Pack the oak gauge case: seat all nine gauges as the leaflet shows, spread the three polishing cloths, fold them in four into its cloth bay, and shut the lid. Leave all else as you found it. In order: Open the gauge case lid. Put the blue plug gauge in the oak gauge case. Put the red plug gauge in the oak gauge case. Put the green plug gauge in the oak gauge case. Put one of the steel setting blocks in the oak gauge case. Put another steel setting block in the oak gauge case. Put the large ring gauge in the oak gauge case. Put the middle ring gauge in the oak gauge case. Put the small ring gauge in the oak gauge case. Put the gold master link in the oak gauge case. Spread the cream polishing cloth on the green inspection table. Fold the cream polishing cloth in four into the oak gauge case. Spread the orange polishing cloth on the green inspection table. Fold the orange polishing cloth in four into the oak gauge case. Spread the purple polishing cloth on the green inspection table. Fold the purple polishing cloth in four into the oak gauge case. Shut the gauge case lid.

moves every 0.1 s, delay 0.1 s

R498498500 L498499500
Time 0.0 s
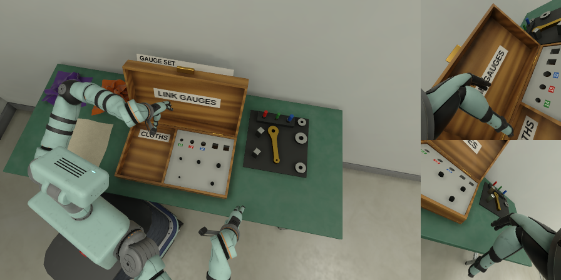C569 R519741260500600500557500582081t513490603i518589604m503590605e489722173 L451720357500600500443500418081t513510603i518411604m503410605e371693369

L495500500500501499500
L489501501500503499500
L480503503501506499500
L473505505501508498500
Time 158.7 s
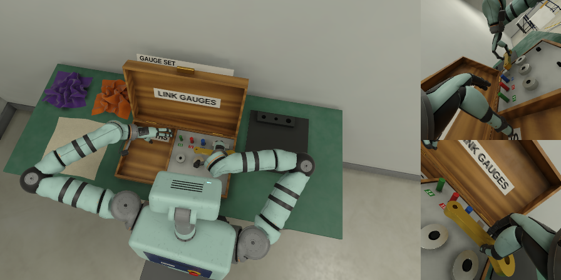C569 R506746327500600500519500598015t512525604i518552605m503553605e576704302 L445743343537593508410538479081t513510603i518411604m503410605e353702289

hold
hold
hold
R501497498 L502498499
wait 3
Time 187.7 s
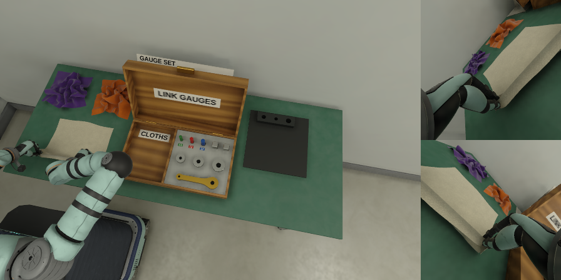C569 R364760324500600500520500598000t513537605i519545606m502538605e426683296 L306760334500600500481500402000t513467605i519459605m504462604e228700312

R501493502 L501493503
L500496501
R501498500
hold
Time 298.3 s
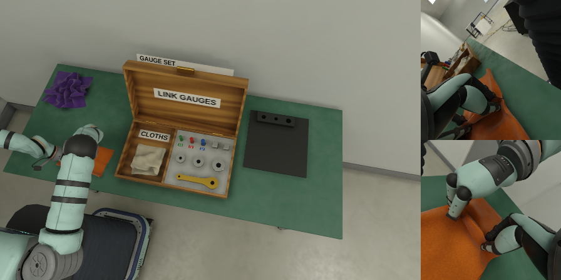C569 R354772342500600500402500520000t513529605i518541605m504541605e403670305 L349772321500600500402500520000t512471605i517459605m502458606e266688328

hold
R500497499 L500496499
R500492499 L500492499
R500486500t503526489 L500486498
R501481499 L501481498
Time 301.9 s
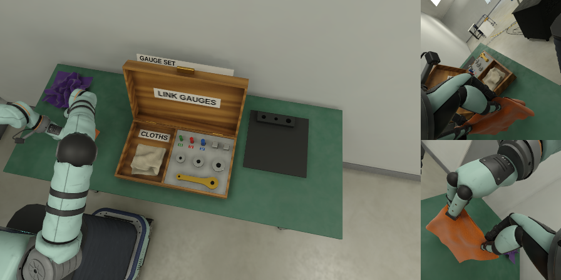C569 R365727355500600500402500520000t513529605i518541605m504541605e414646295 L361727333500600500402500519000t512471605i518459605m503458606e269665327

B510472500
B514460501
B517450501
B518446500
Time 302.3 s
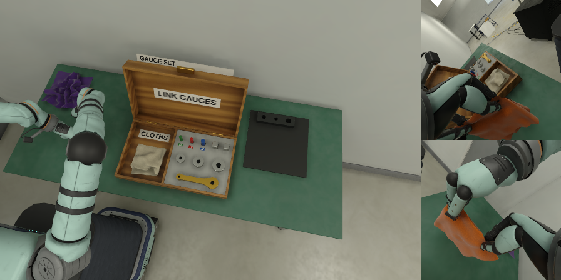C569 R376727356501600500402501519000t513529605i518541605m504541605e426646297 L371726335500600500402500519000t512471605i518459605m503458606e282665329

B518445500
B517448500
B515456501
B512466501
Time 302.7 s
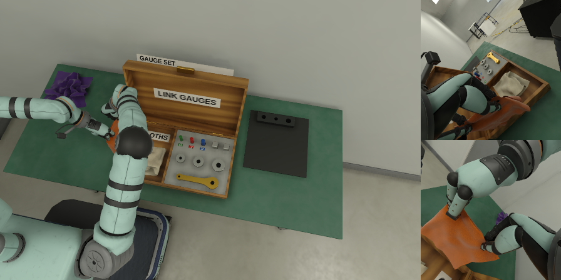C569 R403727360500600500402500519000t513529605i518541605m504541605e451646300 L399727338499600500402499519000t512471605i518459605m503458606e306665331

B508478500
hold
hold
hold
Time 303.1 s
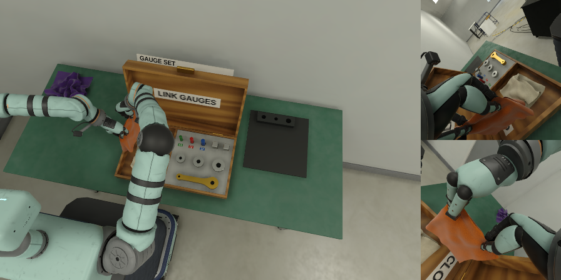C569 R414727361499600500402499519000t513529605i518541605m504541605e461646301 L410727340499600500402499519000t512471605i518459605m503458606e316665333

hold
hold
hold
hold
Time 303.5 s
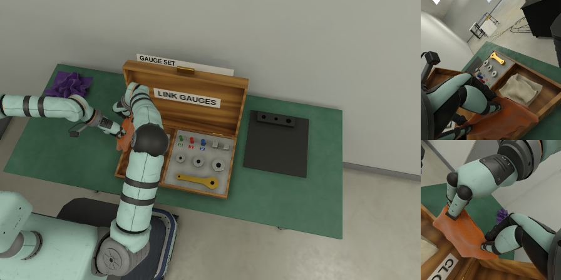C569 R412727361500600500402500519000t513529605i518541605m504541605e461646301 L407726339500600500402500519000t512471605i518459605m503458606e316665333

hold
hold
hold
hold
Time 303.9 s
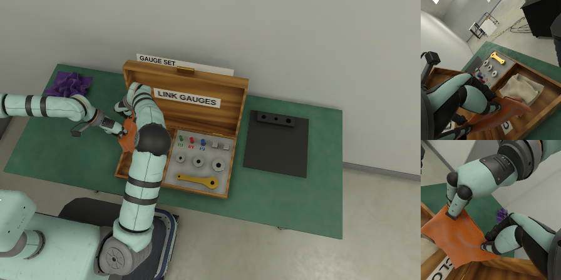C569 R412727361500600500402500519000t513529605i518541605m504541605e461646301 L408727339500600500402500519000t512471605i518459605m503458606e316665333

hold
hold
hold
hold
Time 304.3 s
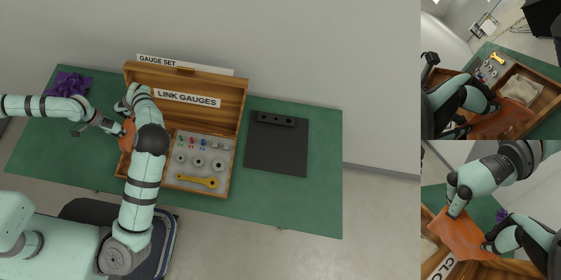C569 R412727361500600500402500519000t513529605i518541605m504541605e461646301 L408727339500600500402500519000t512471605i518459605m503458606e316665333

hold
hold
hold
hold
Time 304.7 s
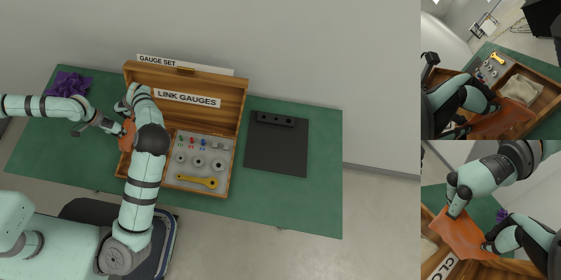C569 R412727361500600500402500519000t513529605i518541605m504541605e461646301 L408727339500600500402500519000t512471605i518459605m503458606e316665333

hold
hold
hold
hold
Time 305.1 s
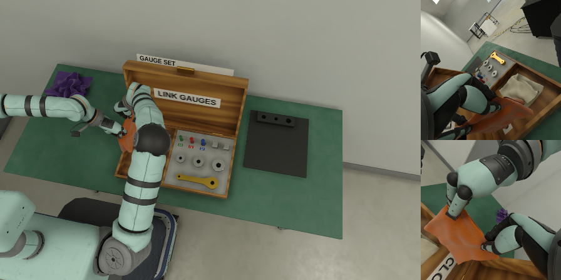C569 R412727361500600500402500519000t513529605i518541605m504541605e461646301 L408727339500600500402500519000t512471605i518459605m503458606e316665333

hold
hold
hold
hold
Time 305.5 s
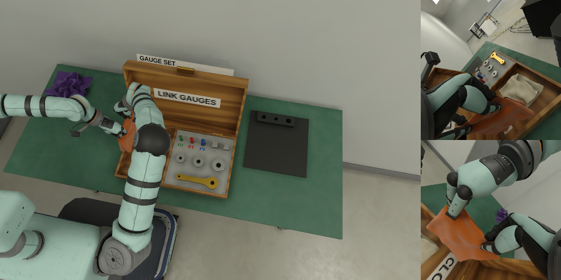C569 R412727361500600500402500519000t513529605i518541605m504541605e461646301 L408727339500600500402500519000t512471605i518459605m503458606e316665333

hold
hold
hold
R500499499 L500499499
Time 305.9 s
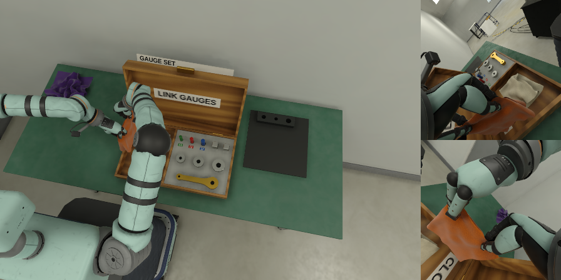C569 R412727361500600500402500519000t513529605i518541605m504541605e461646301 L408727339500600500402500519000t512471605i518459605m503458606e316665333

R500502499 L499502499
R499505499 L499505499
R498508499 L498509499
R498512500 L498512499
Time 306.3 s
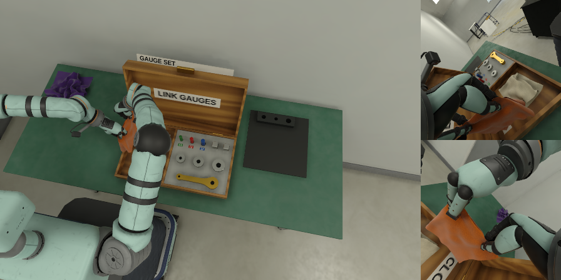C569 R412728361500600500402500519000t513529605i518541605m504541605e461647302 L408728339500600500402500519000t512471605i518459605m503458606e316666333

R497516500 L497515500
R497519500 L497518500
R499519500 L499520500
R502518499 L501520499
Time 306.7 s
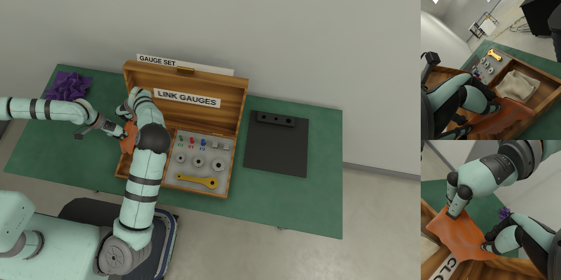C569 R411736362500600500402500519000t513529605i518541605m504541605e460652304 L407735340500600500402500519000t512471605i518459605m503458606e316670334

R507515497 L507515497
R513510496 L513511495
R518507494 L517507495
R520504494 L520504495e520504502
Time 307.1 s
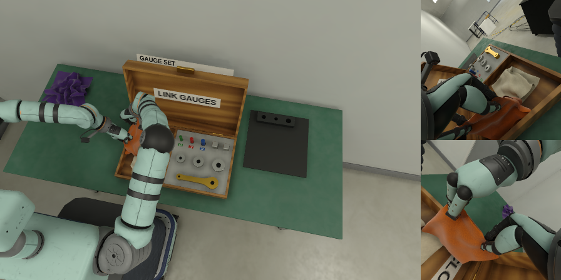C569 R414743361500600500402500519000t513529605i518541605m504541605e463656306 L409743339500600500402500519000t512471605i518459605m503458606e319675335

R520504495 L521504494e520502501
R520505495 L519505494e521506501
R519508495 L518507495e518507500
R517510495 L517510495500500499500e519510500
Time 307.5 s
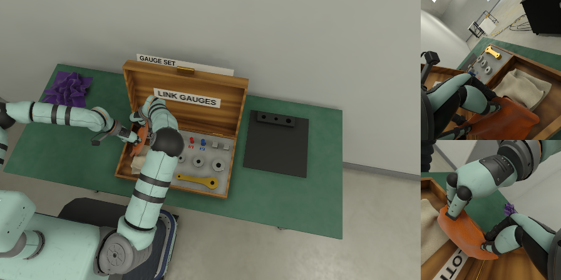C569 R423746359500600500402500519000t513529605i518541605m504541605e469658304 L418746338499600500402499519000t512471605i518459605m503458606e328676336

R517510496 L517511495
R516511496 L517511495
R516511495 L516511496
R516512495 L515512496
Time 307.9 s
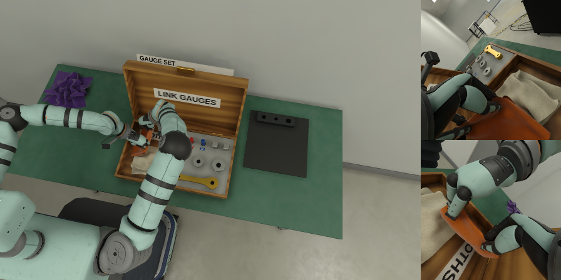C569 R431751358500600500402500519000t513529605i518541605m504541605e474661303 L426751336500600500402500519000t512471605i518459605m503458606e336680335

R515513496 L514513495
R514514497 L513514496
R513515496 L513515496
R512514496 L512515496
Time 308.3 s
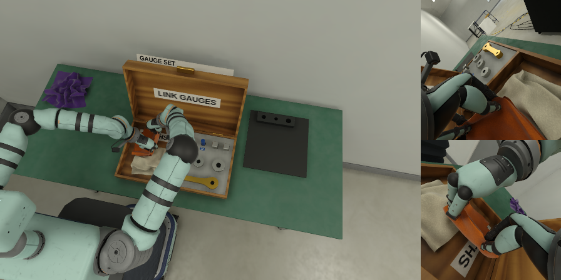C569 R438758356500600500402500519000t513529605i518541605m504541605e478666302 L433758335500600500402500519000t512471605i518459605m503458606e344686334

R509512497 L509512497
R506509498 L506508497
R503504498 L503505497
R501502498 L500502499
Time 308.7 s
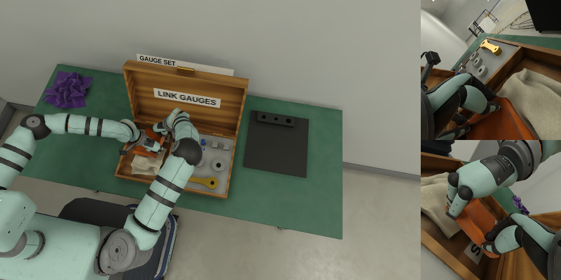C569 R442764355500600500402500519000t513529605i518541605m504541605e480671302 L438764334500600500402500519000t512471605i518459605m503458606e349691332

L499500499
hold
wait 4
R498498499 L498498499
hold
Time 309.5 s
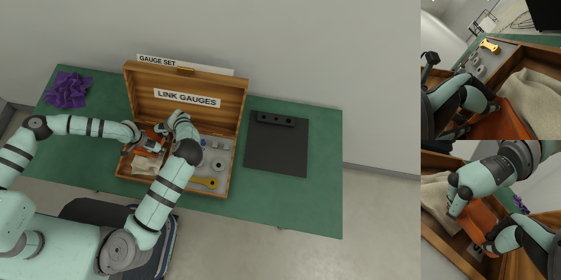C569 R443765355500600500402500519000t513529605i518541605m504541605e481671302 L438765334500600500402500519000t512471605i518459605m503458606e349692332

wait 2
Rt502523491i498487494m500496497 Lt503476491i498513494m501507496
Rt501511495i500499498m500504499 Lt501488495i499501498m501498498
Rt500497499i500512501m500513501 Lt501503499i500488501m501488499
Rt500491499i500516500m500515500 Lt501509499i501485500m501485499
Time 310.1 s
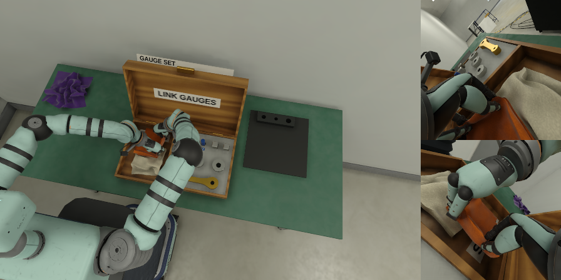C569 R443765355500600500402500519000t513530605i519541605m504542605e481671302 L438765334500600500402500519000t512470605i517458605m502458606e349692332

R499498499t500488500i499517499m500514500 Lt501512500i500484500m501485500
Rt500492501i499509500m500507500 Lt500508500i500491499m500492500
Lt500503500i500497500m500498500
hold
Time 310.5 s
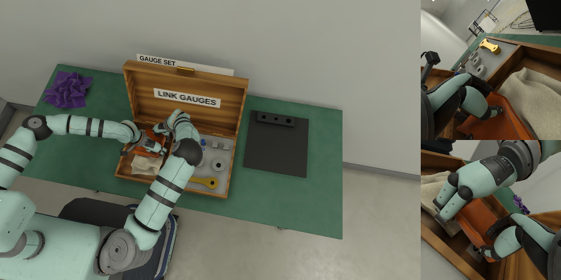C569 R443765355500600500402500519024t513521604i518558605m504558605e481671302 L438765334500600500402500519025t513479604i518442605m504442605e349692332

Ri500499500m500499500
R500498499 L500498499
hold
R501498499 L501498498
R502498498 L502498498
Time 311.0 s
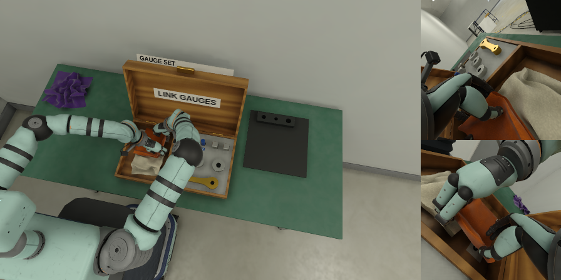C569 R443764355500600500402500519025t513521605i517558605m504558605e481671302 L439764334500600500402500519025t513480604i518442605m503442605e349692332

R502498498 L502498498
R502497498 L502497498
R502496498 L502496498
R502494499 L502494498
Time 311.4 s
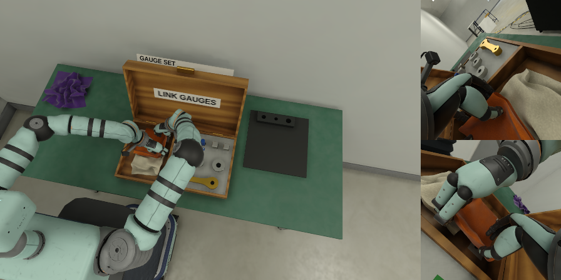C569 R444764355500600500402500519025t513521605i517558605m504558605e482671301 L440764333500600500402500519025t513480604i518442605m503442605e351692332

R502491499e504498496 L502491499
R501492498e505501497 L501492499
R500495498e501500499
Re498500501
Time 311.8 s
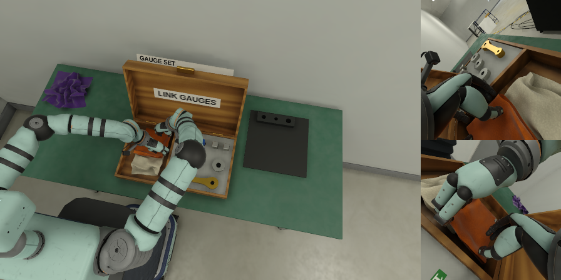C569 R446762355500600500402500519025t513521605i517558605m504558605e483670300 L441762333500600500402500519025t513480604i518442605m503442605e351691332

hold
L498498499
hold
R499495499t500497499i500503500m500503500 L499494499t500503500i500497500m500497500e502496500
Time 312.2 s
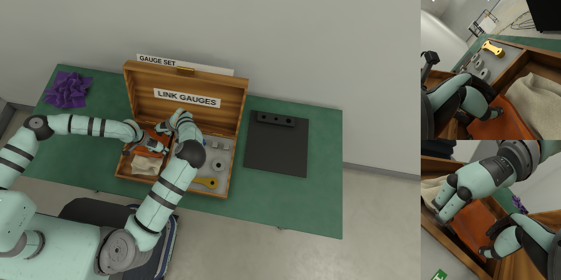C569 R446761355500600500402500519025t513521605i517558605m504558605e483670300 L441762333500600500402500519025t513480604i518442605m503442605e351691332

R499489499 L499488499
R499481498t500498500 L498481498t500502500
R499473498500501500500t500499500 L497475498
R498472498500504500500e505485492 L491475500500496500500
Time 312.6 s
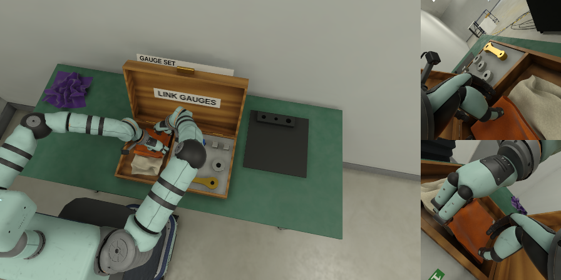C569 R446757355500600500402500519030t513518604i517560605m504560605e483666299 L441757333500600500402500519030t513482604i518439605m503440605e351686332

R495478496500509500500e507488491 L482480502500490500500
R494484495500513500500 L475485502500487500500
R493488494500515500500 L471489502499485500500
R493488495500516500500 L471489504500484500500e491457494
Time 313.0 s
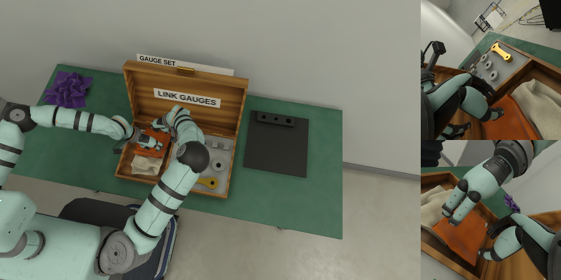C569 R444748353500600500405500532030t513518604i517561605m504560605e486659295 L435749334500600500400500507030t513482604i518439605m503440605e345674333

R494490494500516500500 L471490503500484501500e494459491
R494489494500516500500 L470490501499484501500e488472494
R493491494499516500500 L470492501499483501500
R492489495500516500500 L470490503500483500500
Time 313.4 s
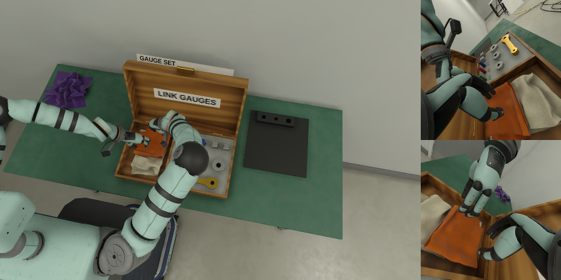C569 R442744351500600500416500554030t513518604i517561605m504560605e485651292 L422745336500600500402500482030t513482604i518439605m503440605e340657331

R492490495500516499500 L470492504500484500500
R492491494500516499500 L473493504500484500500
R491494493500516500500 L477494503500484500500
R491496492500516500500 L479496503500484501500
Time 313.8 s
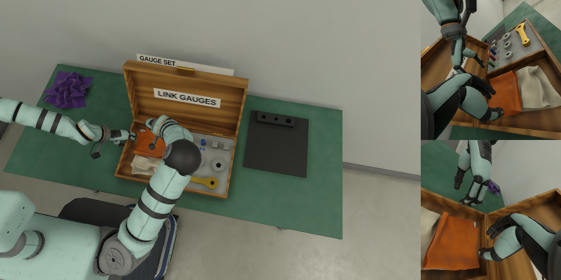C569 R439740349500600500432500573030t513518604i517561605m504560605e480643290 L410742338501600500409501458030t513482604i518439605m503440605e326658332

R492497492500516500500 L479497504500484501500
R491497492500516500500 L479497505500484500500
R490498492500516500500 L479497505500484500500
R490497492500516500500 L479497505500484501500
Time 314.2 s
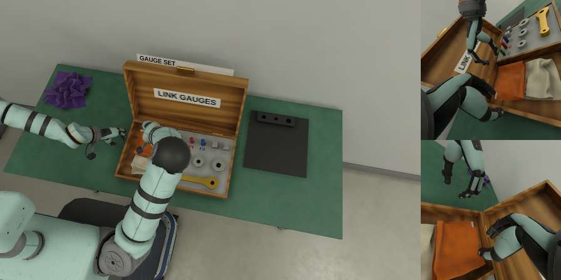C569 R435739346500600500452500588030t513518604i517561605m504560605e474637290 L400740340501600500422501437030t513482604i518439605m503440605e318658331

R490497492500516500500 L480497504500484501500
R490497491500516499500e484494503 L480496504500484500500
R491497491500516499500e487497503 L479496505500484500500
R491497492500516500500e488499504 L480497504500484501500
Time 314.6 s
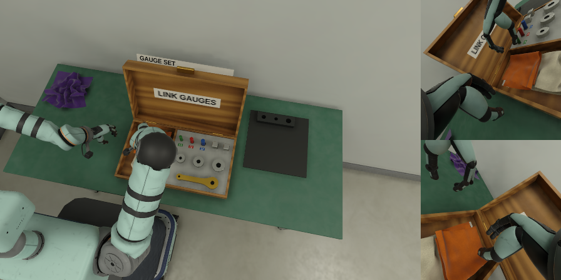C569 R431739343500600500476500597030t513518604i517561605m504560605e466634291 L391739343501600500440500420030t513482604i518439605m503440605e313657330

R491497492500516500500e489500504 L480496504500484501500
R492498492500516500500e490501505 L480496505500484501500
R491498491500516500500e490502505 L480497504500484501500
R491497492500514500500e491502505 L482497504501486500500
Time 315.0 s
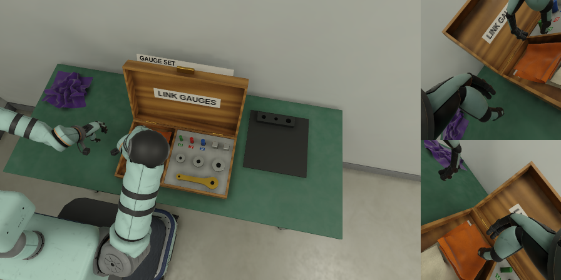C569 R427738340500600500500500600030t513518604i517561605m504560605e462633292 L382738345500600500462500408030t513482604i518439605m503440605e309655328

R494498494500511500500e492502504 L486497503501489500500
R496498495500507500500e495502503 L490497502500492501500
R497499497500504500500e500504503 L495499500500495501500
R499498498500502500500e502503502 L498498499
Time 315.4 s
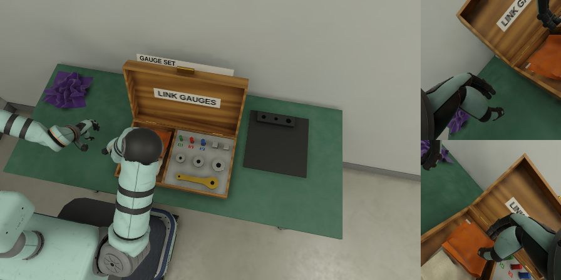C569 R424738337500600500518500598030t513518604i517561605m504560605e459634294 L375738347500600500478500402030t513482604i518439605m503440605e307654327

Re502502501
L500499499500500500500
hold
hold
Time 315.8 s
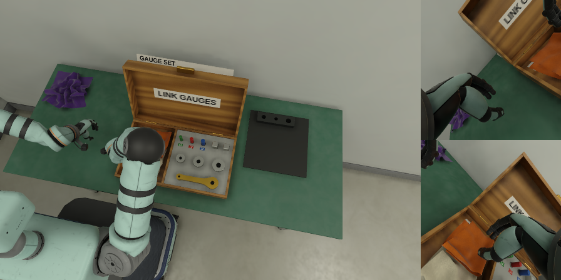C569 R424738337500600500519500598030t513518604i517561605m504560605e459634294 L375738347500600500480500402030t513482604i518439605m503440605e307653327

hold
R500499499 L501498499
R501499499 L502498499
R501499499
hold
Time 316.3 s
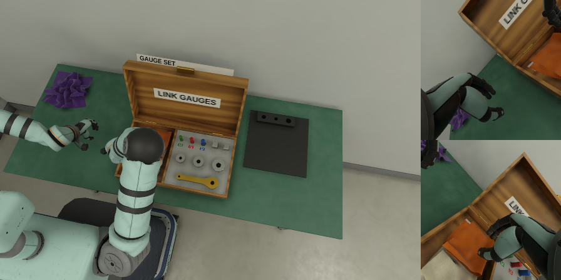C569 R424738337500600500519500598030t513518604i517561605m504560605e460634294 L375738347500600500480500402030t513482604i518439605m503440605e308653327

hold
hold
B500505500
B499514500
L498499499 B498525500
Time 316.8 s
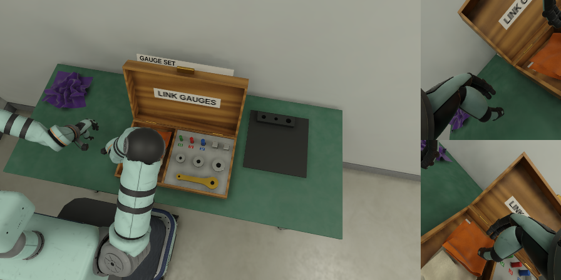C569 R424738337500600500519500598030t513518604i517561605m504560605e459634294 L375738347500600500480500402030t513482604i518439605m503440605e307653327

B497534500
B496543500
B495551500
B495557500
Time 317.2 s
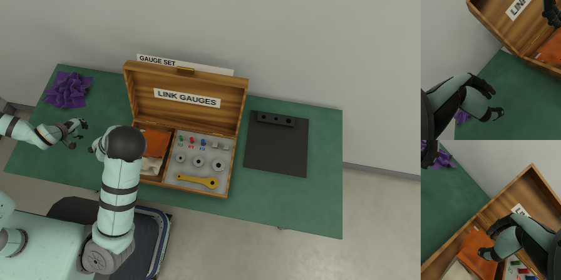C569 R410738339500600500519500598030t513518604i517561605m504560605e444634296 L361738349500600500480500402030t513482604i518439605m503440605e292653329

B495561500
B494565500
B494567500
B494566500
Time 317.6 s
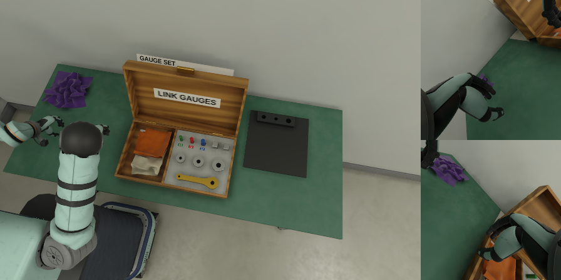C569 R383738342500600500519500598030t513518604i517561605m504560605e418634299 L334738352500600500480500402030t513482604i518439605m503440605e266653332

B494565500
B495561500
B495556499
B495550499
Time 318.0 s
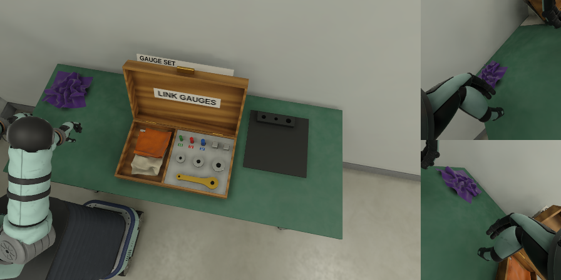C569 R353738345500600500519500598030t513518604i517561605m504560605e389634302 L304738355500600500480500402030t513482604i518439605m503440605e238653335

B496542500
B497534500
B498524500
B499513500
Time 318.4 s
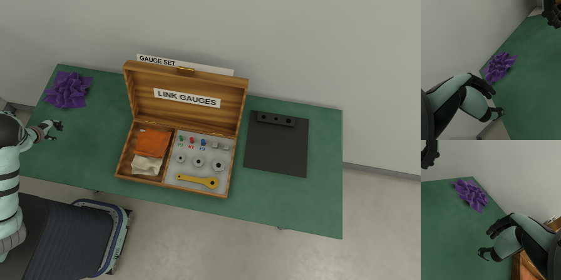C569 R334738347500600500520500598030t513518604i517561605m504560605e371634304 L286738357500600500480500402030t513482604i518439605m503440605e219653337

hold
hold
hold
hold
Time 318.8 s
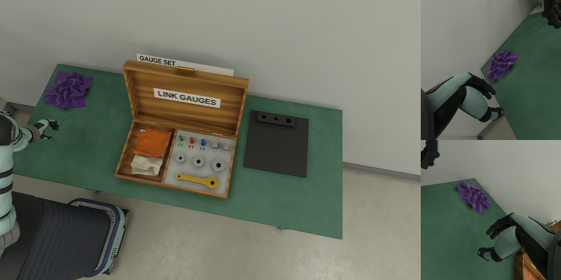C569 R332738347500600500520500598030t513518604i517561605m504560605e368634304 L283738357500600500480500402030t513482604i518439605m503440605e216653338

hold
L497499499
hold
hold
